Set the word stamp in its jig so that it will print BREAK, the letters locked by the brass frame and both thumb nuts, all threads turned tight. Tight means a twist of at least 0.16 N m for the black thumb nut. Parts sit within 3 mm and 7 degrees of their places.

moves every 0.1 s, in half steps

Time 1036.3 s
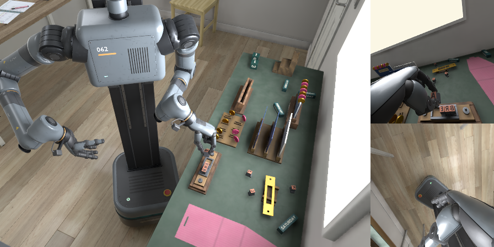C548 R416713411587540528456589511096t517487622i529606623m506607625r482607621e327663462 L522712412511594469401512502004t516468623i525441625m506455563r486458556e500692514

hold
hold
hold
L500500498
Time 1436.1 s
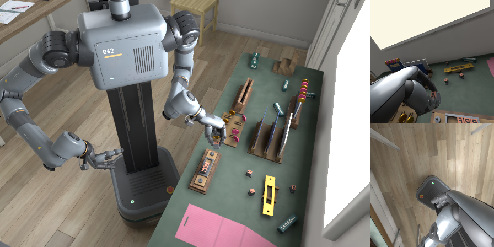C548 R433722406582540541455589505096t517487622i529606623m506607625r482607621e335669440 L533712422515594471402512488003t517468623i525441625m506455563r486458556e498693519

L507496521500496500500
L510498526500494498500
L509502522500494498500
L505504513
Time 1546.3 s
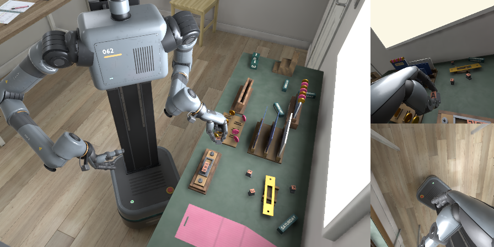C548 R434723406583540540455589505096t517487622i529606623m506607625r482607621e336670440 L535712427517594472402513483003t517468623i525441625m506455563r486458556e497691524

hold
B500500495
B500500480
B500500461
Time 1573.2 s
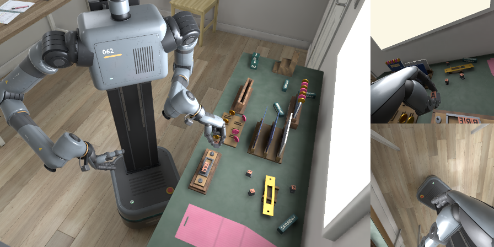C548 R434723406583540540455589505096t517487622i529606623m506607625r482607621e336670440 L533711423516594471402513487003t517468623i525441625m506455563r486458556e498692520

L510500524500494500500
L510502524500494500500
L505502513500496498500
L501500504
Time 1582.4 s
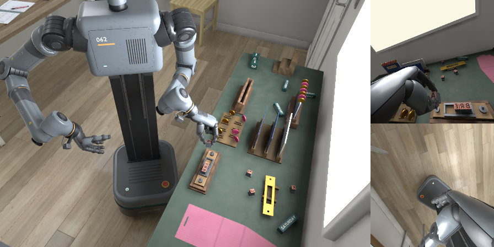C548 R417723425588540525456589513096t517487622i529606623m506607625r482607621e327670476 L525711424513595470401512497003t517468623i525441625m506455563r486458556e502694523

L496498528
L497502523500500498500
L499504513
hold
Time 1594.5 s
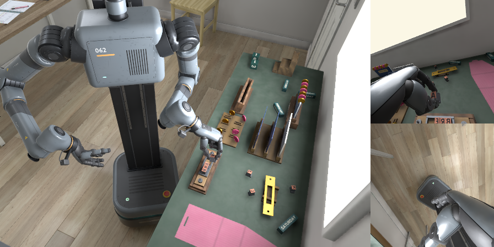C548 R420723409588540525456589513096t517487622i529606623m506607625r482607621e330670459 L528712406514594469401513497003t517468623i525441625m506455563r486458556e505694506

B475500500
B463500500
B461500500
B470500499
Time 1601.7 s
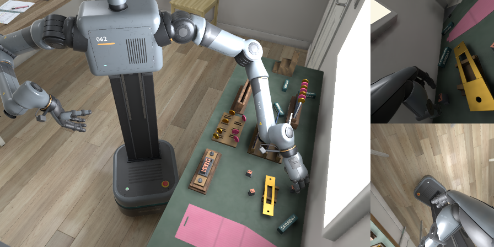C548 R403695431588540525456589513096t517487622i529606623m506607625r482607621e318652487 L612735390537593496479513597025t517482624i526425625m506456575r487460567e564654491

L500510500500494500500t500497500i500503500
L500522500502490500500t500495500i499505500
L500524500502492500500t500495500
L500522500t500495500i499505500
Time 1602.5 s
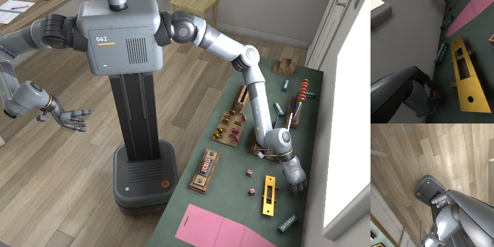C548 R403695432588540525456589513096t517487622i529606623m506607625r482607621e318652487 L612741390538593498474512596010t517473624i525436625m506456575r487460567e561660489

Lt500496500i499506500
Lt500495500i499506500
Lt500495500i499506500
Lt501495499i500506498m500500499r500500499
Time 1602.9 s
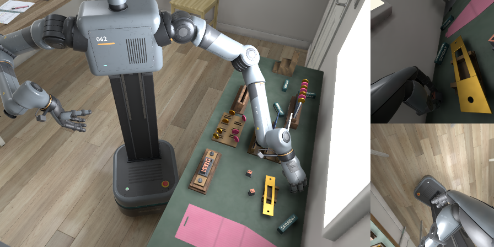C548 R403695432588540525456589513096t517487622i529606623m506607625r482607621e318652487 L612741390538593498474512596005t516470624i525441626m506456575r487460567e561660489

L500498500t501489496i499511495m500500497r500500497
L500490500t502484494i499516492
L498474500i499515494m500500497r500500497
L485456506500508502500t504484495i499516494m500500497r500500497
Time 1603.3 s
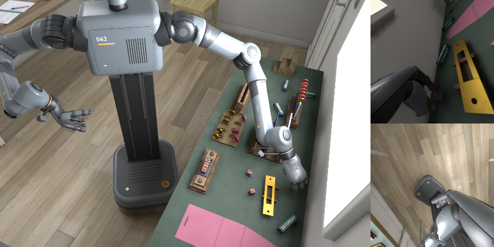C548 R404695431588540525456589513096t517487622i529606623m506607625r482607621e318652487 L611737390537593498475512596003t515469623i524442625m506456571r487460563e562657490

L468446513499522504500m500500497r500500497
L447446527491538504500m500500497r500500497
L424450536484552502500
L409456541485562495500m500500497r500499497
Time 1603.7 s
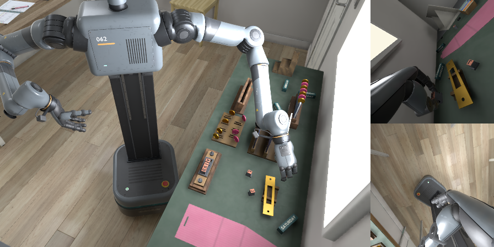C548 R403695432588540525456589513096t517487622i529606623m506607625r482607621e318652487 L597726396533592480507519598003t515469623i524442625m506456568r487460560e566646503

L401462543491566490500
L395468543504566489500
L392472539516566488500m500500497r500499498
L390478540520568487500
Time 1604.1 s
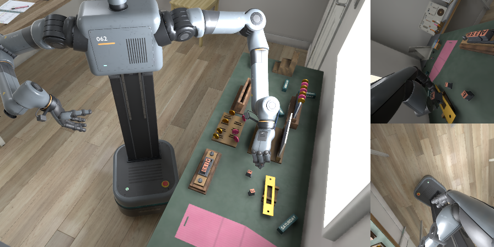C548 R404695432588540525456589513096t517487622i529606623m506607625r482607621e318652487 L573719404528591470554511583003t515469623i524442625m506456565r487458557e566633512

L389482542520568487500
L388488540518570490500
L388492540517572494500
L395498543512572508500
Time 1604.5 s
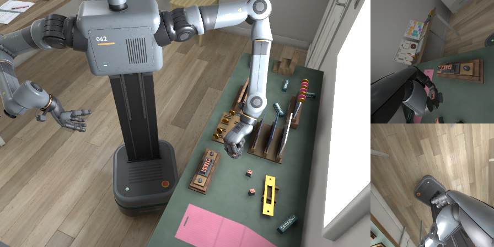C548 R403695432588540525456589513096t517487622i529606623m506607625r482607621e318652487 L548717413517594469589498545003t515469623i524442625m506456564r487458556e567616504

L401508541507572523500
L412522539499566523500
L429536531491554516500
L455546519494534510500
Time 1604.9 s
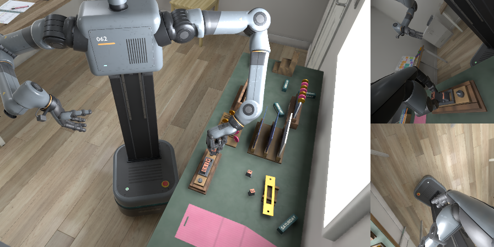C548 R404695432588540525456589513096t517487622i529606623m506607625r482607621e318652487 L530723421489594466599512502003t515469623i524442625m506456564r487458556e568628503

L479548507497514503500
L492538502
L498526500
L500514500
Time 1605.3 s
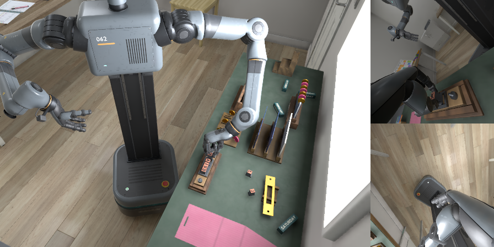C548 R403695432588540525456589513096t517487622i529606623m506607625r482607621e318652487 L528730421488593466599512499003t515469623i524442625m506456564r487458556e567637503

hold
hold
Lt505484496m500499500r500499500
hold
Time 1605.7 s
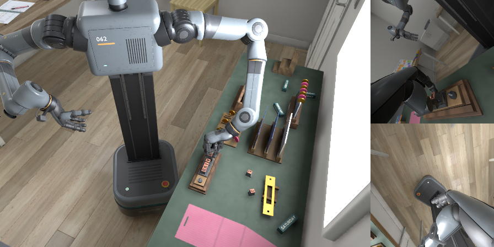C548 R403695432588540525456589513096t517487622i529606623m506607625r482607621e318652487 L528731421488593466599512499004t516469623i524442625m506455564r486457556e567637503

L500500498502500502500
L499502494
L498502492502500500500
L498502492502500500500
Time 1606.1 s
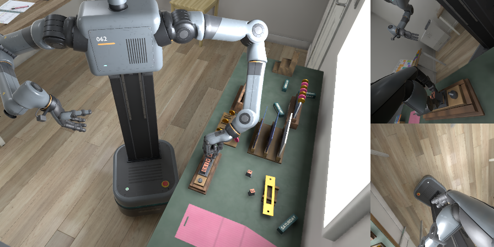C548 R404695432588540525456589513096t517487622i529606623m506607625r482607621e318652487 L528731420488594467599513499004t516469623i524442625m506455564r486457556e567638502

L499504496
L500506498
L500508500
L500508500
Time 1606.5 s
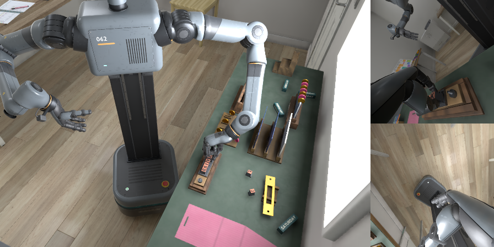C548 R403695432588540525456589513096t517487622i529606623m506607625r482607621e318652487 L528733420488594468599513499004t516469623i524442625m506455564r486457556e567640501

L500508500
L500508500
L500510500
L500510500
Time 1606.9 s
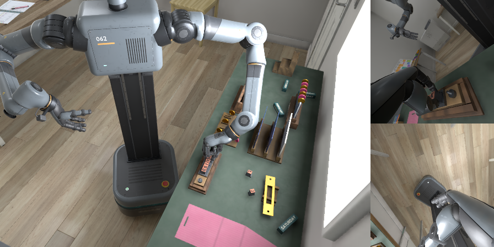C548 R403695432588540525456589513096t517487622i529606623m506607625r482607621e318652487 L528734420488594467599513499004t516468623i525441625m506455564r486457556e567641501

hold
hold
hold
hold
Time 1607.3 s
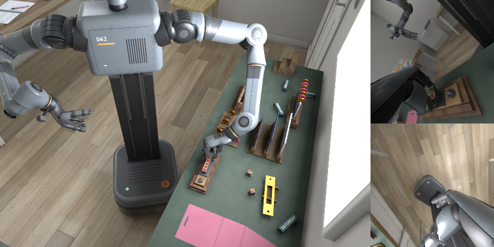C548 R403695432588540525456589513096t517487622i529606623m506607625r482607621e318652487 L528734420488594468599513499004t516469623i525442625m506455564r486457556e567642501

Lt502492498i499509497
Lt500499500i500500501
Lt500501500i500499500
Lt500502500i500499500
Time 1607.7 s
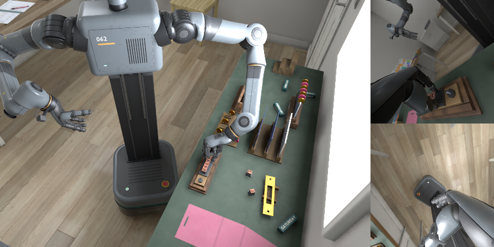C548 R403695432588540525456589513096t517487622i529606623m506607625r482607621e318652487 L528734420488594468599513499006t516470624i525439626m506455564r486457556e567642501

Lt500502500i500499499
Lt500503499i500498499
Lt501507500i501490499m500501504r500501504
Lt501512500i502486500m500500506r500503506
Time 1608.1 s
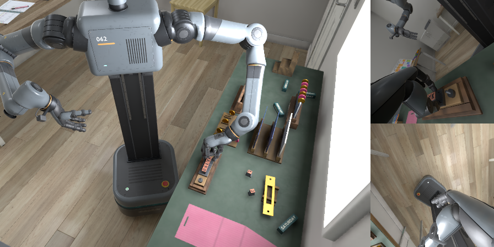C548 R403695432588540525456589513096t517487622i529606623m506607625r482607621e318652487 L528734420488594468599513499014t516475623i525434625m506456566r487458558e567641501

Lt500509500m500500506r500503507
Lt500505500m500500506r500501505
Lm500501505r500500504
Lm500501504r500500503
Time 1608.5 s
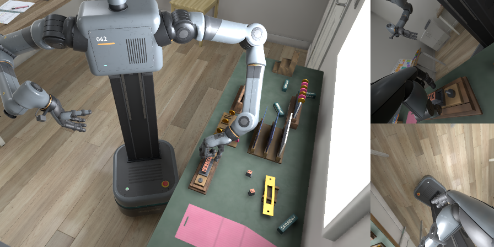C548 R403695432588540525456589513096t517487622i529606623m506607625r482607621e318652487 L528734420488594468599513499025t517482623i526425625m506456573r487460565e567641501

hold
hold
L500496500
L500488500
L500476500
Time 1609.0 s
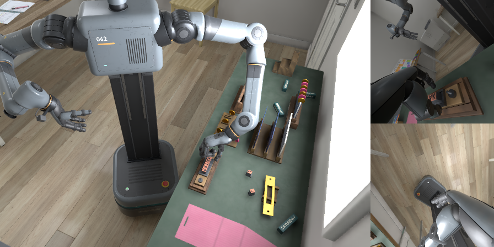C548 R403695432588540525456589513096t517487622i529606623m506607625r482607621e318652487 L528733420488594468599513499025t517482624i526425625m506456575r487460566e567641501

L500466500
L500464500
L500466500
L500476500
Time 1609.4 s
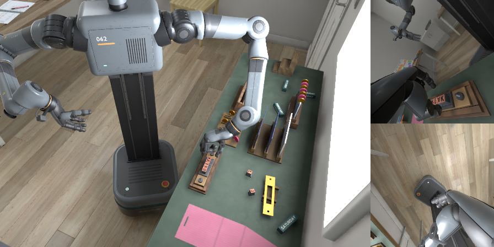C548 R403695432588540525456589513096t517487622i529606623m506607625r482607621e318652487 L528726420488594468599513499025t517482624i526425625m506456575r487460566e568634501

hold
hold
hold
Lt500501500i500499500
Lt500507501i501491501
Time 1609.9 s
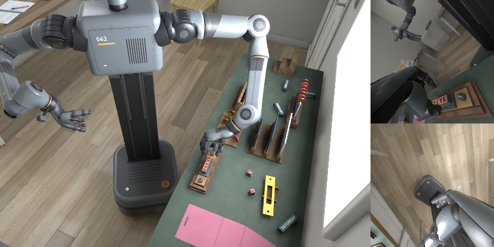C548 R403695432588540525456589513096t517487622i529606623m506607625r482607621e318652487 L528725420488594468599513499025t517483624i526425625m506456575r487460566e568633502

Lt500518501i502480501
Lt500525499i502477500
Lt500523497i502480497
hold
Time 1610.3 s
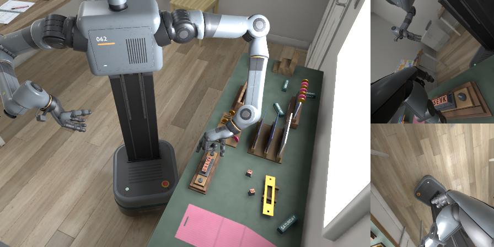C548 R403695432588540525456589513096t517487622i529606623m506607625r482607621e318652487 L528725420488594468599513499061t516506623i528400625m506456575r487460566e568633502

hold
hold
Li500499500
hold
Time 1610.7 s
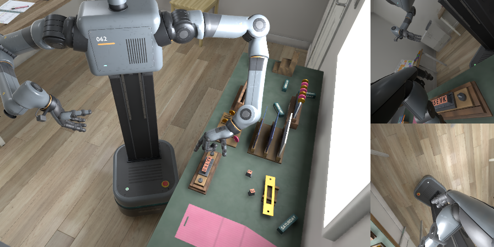C548 R403695432588540525456589513096t517487622i529606623m506607625r482607621e318652487 L528725420488594468599513499071t516513622i529394623m506456575r487460566e568633502

hold
L509500496503490503500t500490502i499507502
L518500490506474507500t501485502i499512502
L528500481509454504500t501483497i499511501
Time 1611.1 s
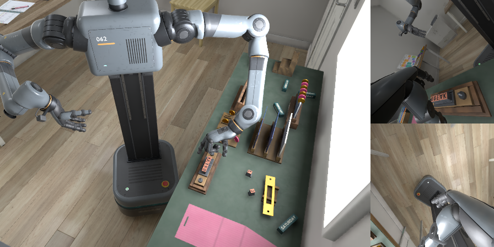C548 R403695431588540525456589513096t517487622i529606623m506607625r482607621e318652487 L531725418489594469598515513055t517502624i528404626m506456575r487460566e568633502

L539502475510436498500t500487492i499510497e498484519
L547502471502424491500t500488486i499509493e497484530
L547504471495420489500t500495492i499511487
L549504470491418496500t500496493i499510486
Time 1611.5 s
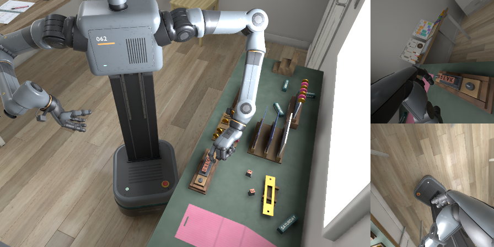C548 R403695432588540525456589513096t517487622i529606623m506607625r482607621e318652487 L541725411512595470576511564034t517488612i527418615m506456575r487460566e567630508

L552504468485418506500t500497496i500504493
L556506469483418514500t500499499i500500501
L558506468482418519500t500495498i500503500m500500499r500500499
L558508468480418521500t500499500i500502499m500500501r500499500e438626543
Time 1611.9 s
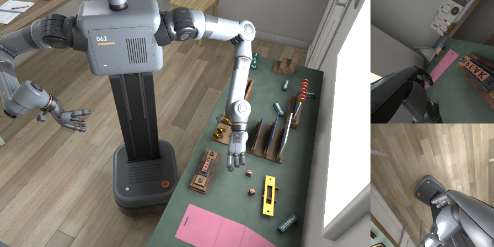C548 R404695432588540525456589513096t517487622i529606623m506607625r482607621e318652487 L553726404520593468522527594028t517484609i527422612m506456574r487460566e560649520

L556508467478420521500t500495499i500505497m500500498r500500498e426630525
L555506465478420521500t500502500i500499498m500500501r500500501
L555506463479420523500
L553508463482422527500
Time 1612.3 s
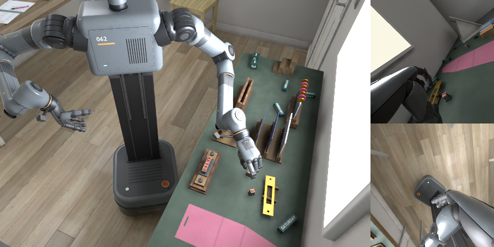C548 R403695432588540525456589513096t517487622i529606623m506607625r482607621e318652487 L566727395523591467461540583029t517485608i527423609m506456575r487460567e543676521

L554508465488422529500
L553508463504426536500
L551508464518430541500
L549510464528432541500e502512364
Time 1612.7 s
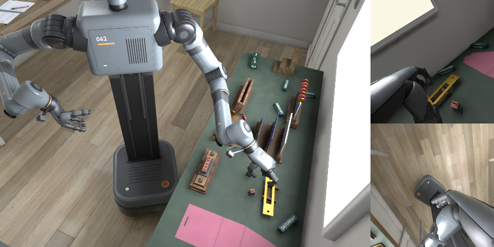C548 R403695432588540525456589513096t517487622i529606623m506607625r482607621e318652487 L578729389512598482414519548029t517485608i527422609m506456575r487460567e534689502

L545514465531434536500e501498352
L540516468523440521500e494490368
L529522475516450509500
L515524486508472500500
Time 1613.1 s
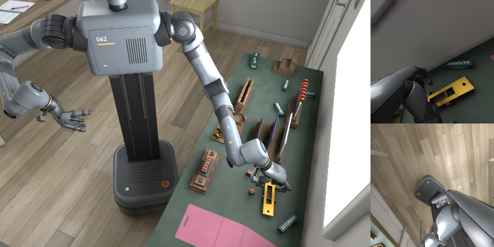C548 R403695431588540525456589513096t517487622i529606623m506607625r482607621e318652488 L586734383501600499400501510029t517485608i527422609m506456575r487460567e534688475

L505522495
L500512500
hold
L500500500500500500500
